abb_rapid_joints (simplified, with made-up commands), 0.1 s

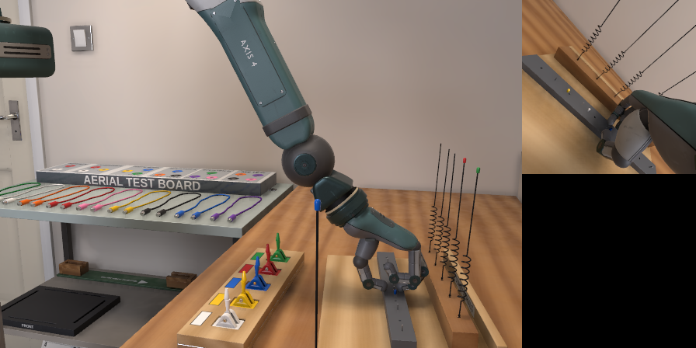R joints 78 85 68 -13 -3, 206 -646 21, -2 -7 -100, 24 -97 6, 4, tips 18 33 106, 18 61 108, 7 43 74. Torso joints 866. Base. Camera -522 -756 342, 90 40 -19, 40 -92 -1
MoveAbsJ [78.5,85.1,67.8,-13.3,-2.8], v10, fine, tool0;
g_MoveTo 3.9;
Set_thumb [17.5,33.0,106.3];
Set_index [18.2,60.7,108.0];
Set_middle [6.6,43.1,73.9];
Set_torso [865.5];
Set_base [0.0,0.0,0.0];

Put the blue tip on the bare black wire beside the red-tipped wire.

MoveAbsJ [78.7,85.0,68.1,-13.7,-3.0], v20, fine, tool0;
g_MoveTo 4.1;
Set_thumb [17.6,32.4,106.9];
Set_index [18.1,60.8,108.0];
Set_middle [6.6,43.1,74.1];
